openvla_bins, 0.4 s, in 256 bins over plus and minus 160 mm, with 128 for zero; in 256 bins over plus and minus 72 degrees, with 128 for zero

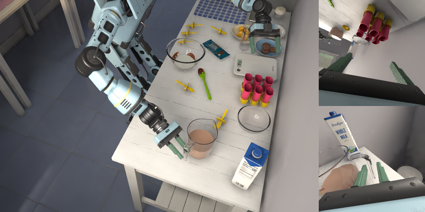R 97 186 1081, 65 74 -17, -73 55 -40, 28. L 488 -255 1258, 4 99 -10, 99 -2 13, 110. Base. Camera 1057, -1 -61 -79

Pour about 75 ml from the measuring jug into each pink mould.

133 133 127 128 128 128 64 128 128 128 128 128 128 255 128 128 128
